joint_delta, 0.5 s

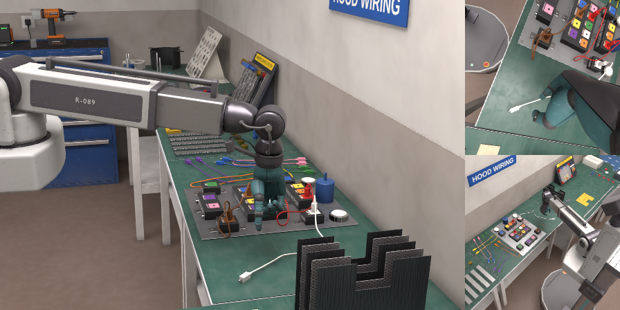R joints 17 84 125 -1 -85 -92, 595 -207 105, -18 -59 -79, 20 77 -61, 12, tips 15 26 122, 15 69 123, 6 37 87, -8 32 79, -18 33 70. Torso joints 698. Base. Camera 357 -1375 678, 14 93 -33, 99 -15 0

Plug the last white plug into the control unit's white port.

R552483574557304227499t501499500i500500500m500500500r500500500l500500500 B500500500
